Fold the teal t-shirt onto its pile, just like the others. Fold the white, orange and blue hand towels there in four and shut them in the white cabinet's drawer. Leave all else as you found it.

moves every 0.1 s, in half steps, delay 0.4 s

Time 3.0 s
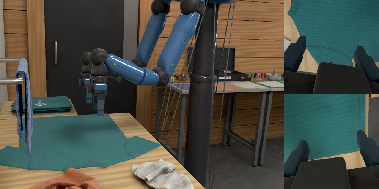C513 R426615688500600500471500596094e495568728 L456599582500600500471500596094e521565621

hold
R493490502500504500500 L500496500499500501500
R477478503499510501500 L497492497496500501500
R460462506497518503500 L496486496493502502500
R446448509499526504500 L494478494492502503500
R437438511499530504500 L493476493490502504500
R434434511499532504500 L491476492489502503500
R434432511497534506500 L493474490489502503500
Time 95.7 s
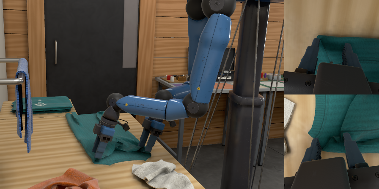C513 R506639578468593481449500586045e570575655 L457640560469594489467500594046e551575541

R501500501
R500502500 L500502500
R499504499 L499504499
R499504499 L499504499
R499504499 L497504500
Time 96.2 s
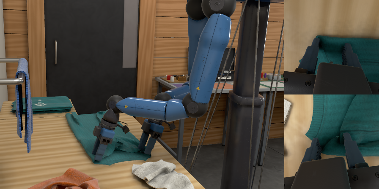C513 R506640578468593481449500586045e570575655 L457641560469594489467500594046e551575541

R499504499 L497506500
R497504500 L499506499
R497504500 L499504499
R499504499500500500494 L499504499499500499493
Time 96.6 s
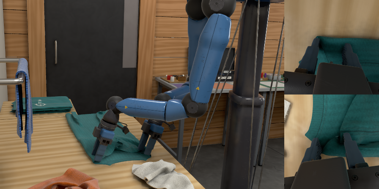C513 R506641578468593481449500586046e570575654 L457642560468594490467499594046e550575541

R499504499 L499506499
R499504499500500500493
R500502500500500500504 L500504500500500500504
R500502500
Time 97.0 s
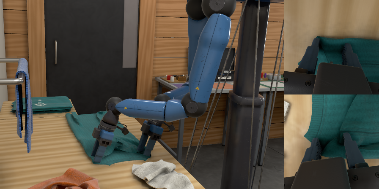C513 R505642578468593481449500586046e570575654 L457642560469594490467500594046e550575541

R499504499 L500506497
R499504499500500500494 L500506497499500499494
hold
L500506497500498500493
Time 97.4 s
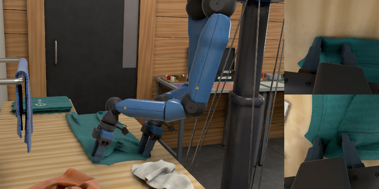C513 R505642578468593481449500586039e569575654 L456643560469594490467499594039e550575541

R497506500499500499504
L500506497499500499500
L500508497
R500506500500500500493 L500508497497500500494
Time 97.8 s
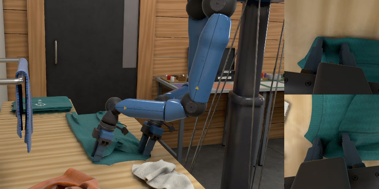C513 R505642578468593481449499586040e569575654 L456643560469594490467499594033e549575541

hold
L501508496499500499500
R500506500500500497504
hold
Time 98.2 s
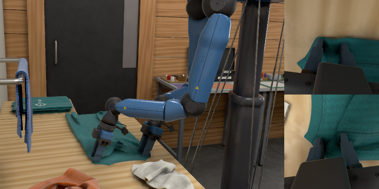C513 R505642578468593481449500586034e569575653 L456643560469594490467499594028e549575541

hold
R500506500500500500494 L501508496499500499493
hold
R500506500499500499493
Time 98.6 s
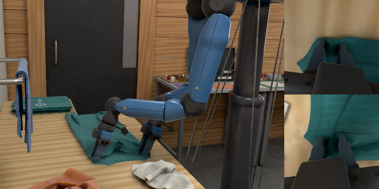C513 R505642578468593481449500586027e569575653 L456643560468594490467499594027e549575541

L501508496499500499504
hold
R500508500
R500508500501500499493 L501510496499500499494
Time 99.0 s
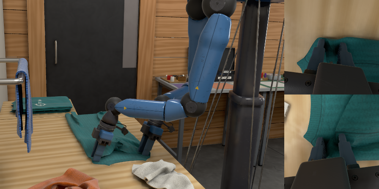C513 R505642578468593481449500586028e569575654 L456643560468594490467499594021e549575541

hold
R501506499 L503508497
R501506499499500499500
R500508500499500499492 L501508496499500499492
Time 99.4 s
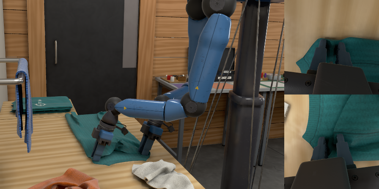C513 R505642578467593481449500586016e569575654 L456643560469594490467499594022e549575541

R500506500499500499492 L501508496499500499492
hold
hold
R500508500
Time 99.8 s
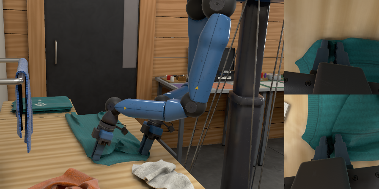C513 R505642578467593481449500586008e569575653 L456643560469594490467499594007e549575541

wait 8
R501506499 L501510496
hold
R500508500
L504508496
hold
L501510496
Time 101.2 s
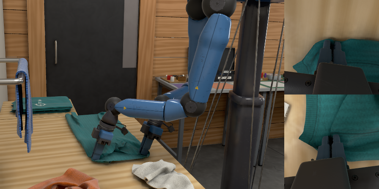C513 R505642578467593481449500586008e569575653 L456643560469594490467499594007e549575541

hold
hold
hold
hold
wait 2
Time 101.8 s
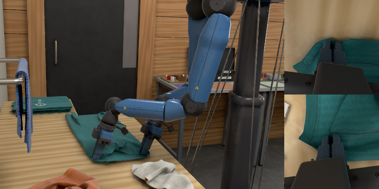C513 R505642578468593480449500586008e569575653 L456643560469594490467499594007e549575541

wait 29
R500494503501500499500 L500498497497498500500
R500480506 L500482500
R497462509 L499464504499496499495
R497448511500500497495 L497448509
R497440514497502497500 L496438513499498501500
R496438516494504497500 L495436514
R495438514493506496500 L493436516
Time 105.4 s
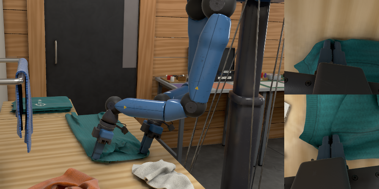C513 R505640578468593481449500586006e570575654 L456641560469594489466500594007e550575541

R493436516494508494500 L493438516
R492436517494508494500 L492438517
R492438517494506497500 L492438517
R493440518494504497500 L492438520
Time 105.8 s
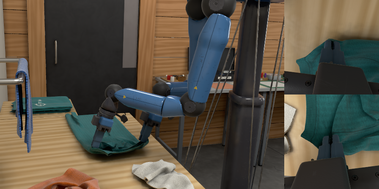C513 R504628581470593479450503587006e572575656 L455628563469594488465500594004e548575542

R490438521493502496500 L490438521
R489438523493500496500 L490440521
R489440523494500497500 L490440524
R490442524494500497500 L489440526
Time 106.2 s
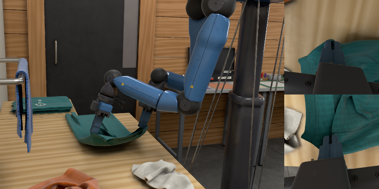C513 R502612586472593476455510589003e574575655 L453612567469594488465500594004e543573545

R490442524494500497500 L489440526
R489444523494502497500 L490444524
R490450521494502497500 L490448521
R493460518494500497500 L492458517
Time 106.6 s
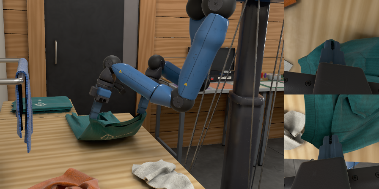C513 R500598591474592471456515588003e573575652 L451598572469594488465501594004e537571549

R495470511 L495470511
R497484506 L497484506
hold
hold
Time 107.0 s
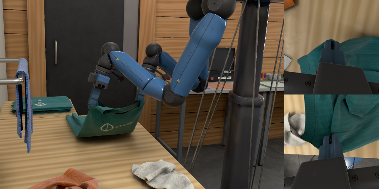C513 R498586596476591467457521588003e570576649 L449586577469594488465501593004e530568553

hold
hold
hold
hold
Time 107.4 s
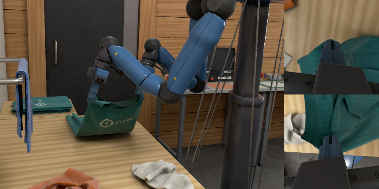C513 R497583597476591466456521587003e569576648 L448583578469594488465501594004e529567554

hold
hold
hold
R500500500499500499500
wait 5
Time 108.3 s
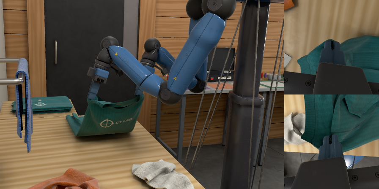C513 R497583597477591465457522587003e569576648 L448584578469594488465501594004e529567554

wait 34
B500499500
B503493500
B508482500
B513469501
L496502510 B518458501
B521450500
B523447500
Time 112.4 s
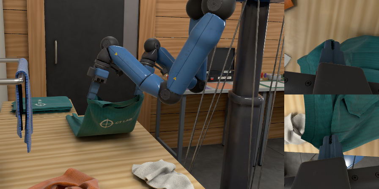C513 R497583598477591466457522587003e568576649 L448583580469594488465500594004e528567555

R500500503 L499500504499500499500 B522448501
B520452501
B517459501
B513470501
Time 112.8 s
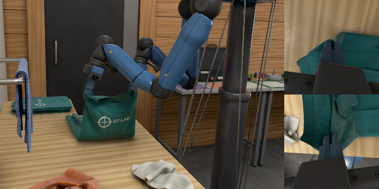C513 R487583622477591465457522587003e558576672 L438584603469594487464501593004e518568578

B508483500
hold
hold
hold
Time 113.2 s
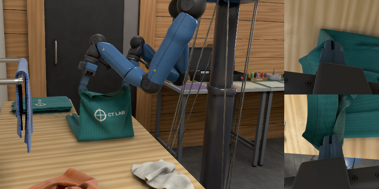C513 R479583639477591465456523587003e552576688 L430584620469594487464501593004e511567594

hold
hold
R497500509
hold
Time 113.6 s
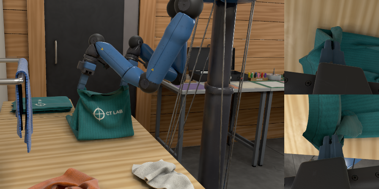C513 R478583640477591465456522587003e550576692 L429584622469594487464501593004e510567598

hold
hold
hold
hold
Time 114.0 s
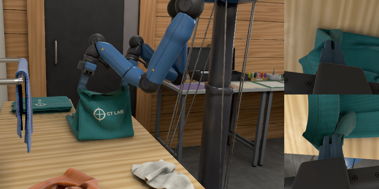C513 R478583641477591465456522587003e550576692 L429584622469594487464501593004e510567598

hold
hold
R496510513499500499500 L496510513497500500500
R492522523496500499500 L490522524496500499500
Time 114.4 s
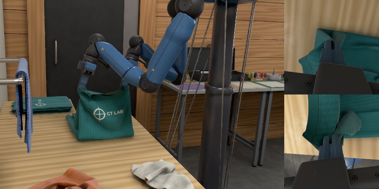C513 R478583641477591465456522587003e550576692 L429584622469594487464501593004e510567598

R488532533494500497500 L486530537496500499500
R484540543493502499500 L485538544496500499500
R481542546493502499500 L482540547494502497500
R482542544494500497500 L482540547494502497500
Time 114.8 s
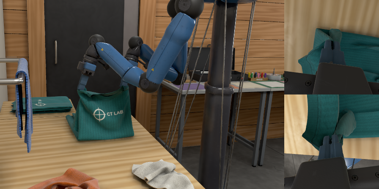C513 R477586644478591464456524587003e552576692 L428586625470594486464503593004e509567600

R482542544496500499500 L481542546493500499500
R482544544496502499500 L482544544493500499500
R482544544496502499500 L482542544494500497500
R484542543496500499500 L484540543496500499500
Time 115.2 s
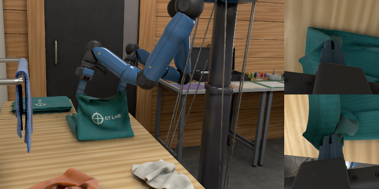C513 R473595653479589459457529586003e557575691 L424595635472594482465508593004e505564605

R485534536 L486534537496500499500
R489526526499500499500 L489526528496502499500
R495514514 L495512514
hold
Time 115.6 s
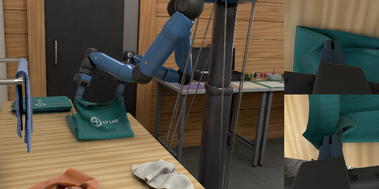C513 R469605663480587456458533584003e558575689 L420605645473594477465513593004e500559612

L501498499
hold
hold
hold
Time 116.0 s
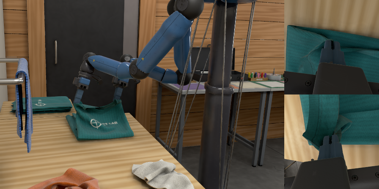C513 R467609667481587455458534584003e557575688 L419609649474593475465515593004e498556615

hold
L500500500
hold
hold
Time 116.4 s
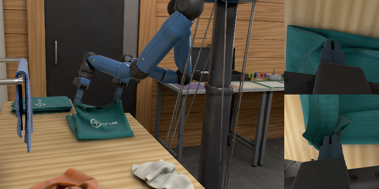C513 R468608667480587455458534584003e557575688 L419608648474593475465515593004e498556615

hold
hold
hold
hold
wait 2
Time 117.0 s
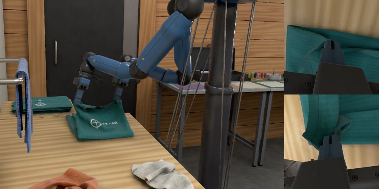C513 R468608667481587455458534584003e557575688 L419609648474593475465515593004e498556615

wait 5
R501500499 L500500497
R501500496 L500500494 B500498499
R501500490 L501498490500498500500 B501497497
R501500487499498499500 L503498486 B502496496
R500500486 L503500480500498500500 B502495496
R501500482500498500500 L502502475 B502494495
R502498477500496500500 L504500473500496500500 B502493493
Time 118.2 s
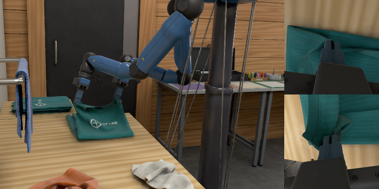C513 R468608666480587456458534584003e557575689 L419609648474593475465515593004e498556615

R502498472500496500500 L505500469 B502492492
R502500469500496500500 L505498463497496500500 B503491491
R504500467 L506498459497496500500 B503489490
R504498465499496501500 L505500457500496500500 B503488490
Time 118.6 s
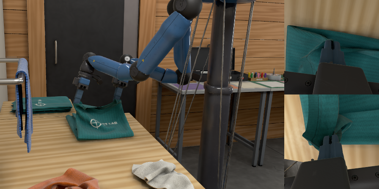C513 R467609667481587455458534584003e557575691 L418609648474593476465514593004e499558616

R504498462499494501500 L505500455500496500500 B504488489
R504500459499494499500 L506500450500494500500 B504488488
R502500455499496499500 L506500445500494500500 B504487487
R503498453500496500500 L508500443499494499500 B504486487
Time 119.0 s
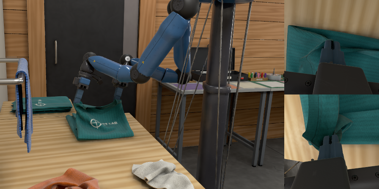C513 R468609666481588456458534585003e557575699 L419608648474593475465515593004e500562618

R505498452500494500500 L508500443499494499500 B505485486
R505500452500494500500 L508500443499494501500 B505484486
R505500452497494500500 L508498440499494501500 B505484486
R503498450497494500500 L509500439500494500500 B504485486
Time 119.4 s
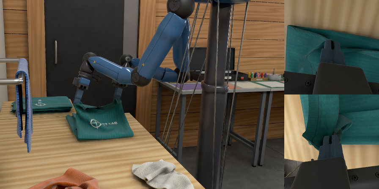C513 R468609666481587455458534584003e556575704 L419609648474593476465514593004e500565619

R505498449500494500500 L509500439500494500500 B504485485
R505498449500494500500 L509498436500494500500 B505484485
R505498449500494500500 L509498439499494499500 B505484486
R503500450500494500500 L508500443499494499500 B505485486
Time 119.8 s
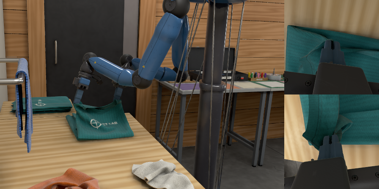C513 R468609666481587455458534584003e553576714 L418608648474593475465515592004e502569623

R503500453499494499500 L508500443499494501500 B505485486
R503498453499494499500 L509500442499494501500 B504485486
R503500453500494500500 L508500443500494500500 B504485487
R505500455499494501500 L508500446500494500500 B504486487
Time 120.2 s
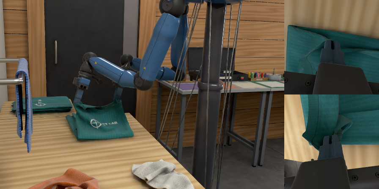C513 R468608666481587455458534584003e551576720 L419608648474593476465514592004e503571626

R505498457499494501500 L508498449 B504487488
R505498460500496500500 L506500453499496499500 B504488489
R504498462500496500500 L505500455499494499500 B504489489
R502500466 L505500457 B503490490
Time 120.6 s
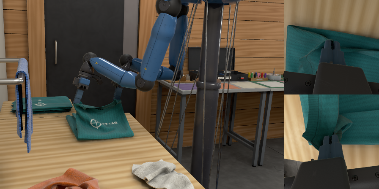C513 R467609666481587455458534584003e548576727 L419609648474593475464514592004e505573631

R502500469499496499500 L505500463500496500500 B503490491
R504498473 L505498469 B503491492
R502498477500498500500 L505498472499498501500 B502493493
R503500480500498500500 L504500476499498501500 B501494494
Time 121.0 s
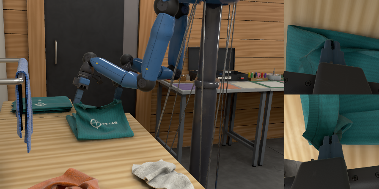C513 R467608666481587455458534584003e547576731 L419609648474593475465515592004e506574635

R501500482500498500500 L501500479500498500500 B501495495
R501500487500498500500 L501500484500498500500 B502496496
R500500492 L501500490 B501497498
R500500494 L500500494
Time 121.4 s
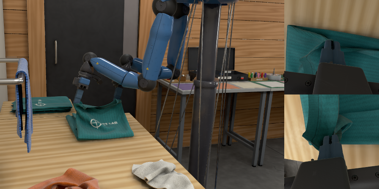C513 R468608667481587455458534584003e546576733 L419609648474593475465515592004e507575638

hold
L501498499
hold
hold
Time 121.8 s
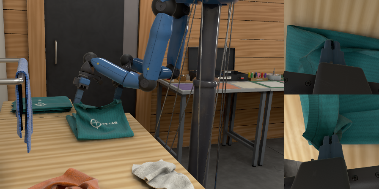C513 R467609667481587455458534584003e545576733 L419609648474593475465515592004e508575639

L500500500
hold
hold
hold
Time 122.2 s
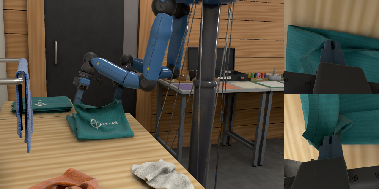C513 R468609666481587455458534584003e545576733 L419608648474593475465515592004e508575639

hold
hold
hold
R495512517496500499500 L493512516496500499500
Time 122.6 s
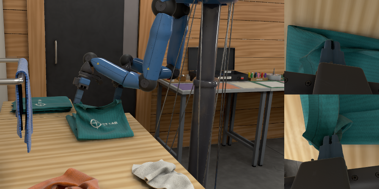C513 R468609666481587455458534584003e545576733 L419609648474593475465515592004e508575639

R486524534493500496500 L486524531490498496500
R481532546490500496500 L479530541489498495500
R480536550490500496500 L478534546489498495500
R481536551490502496500 L478536546486498495500
R480534550491502494500 L478536546486498495500
R482532544493500496500 L481532543490498496500
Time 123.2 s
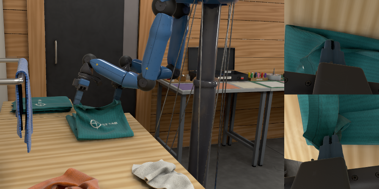C513 R466612671483586452459538583003e546576735 L417612652476592470464520591004e503574642

R485526536494500497500 L486526534491498497500
R492516523496500499500 L493514518
L497502506499500499500
hold
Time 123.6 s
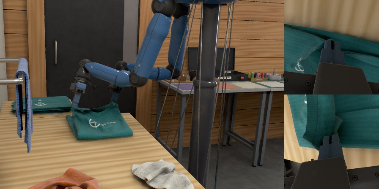C513 R462619681485583446461545580003e547576736 L412619661480590461464530588004e495571648

hold
hold
hold
hold
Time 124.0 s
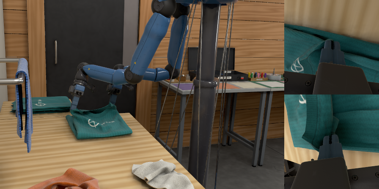C513 R459623686486581443461548578003e546576736 L410623666482589457464534587004e490568652

R500498500
Re499512499 Le500512500
Re499522499 L500498500e500522500
Re497528500 Le500528500
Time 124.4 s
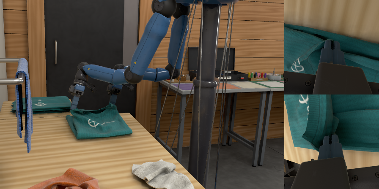C513 R460623686486581443461548579003e546576736 L410623666482589457464534587004e490568652

Re497532500 Le499532501
Re496536499 Le499536501
Re494536500 Le497536503
Re493534499 Le496532501
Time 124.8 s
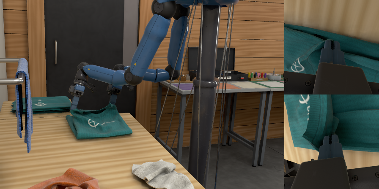C513 R460623686486581443461548579003e546580736 L410623666482589458464534587004e490572652

Re493530499 L500500500e496528501
R500500500e496524499 Le497522503
Re496516499
L500500500
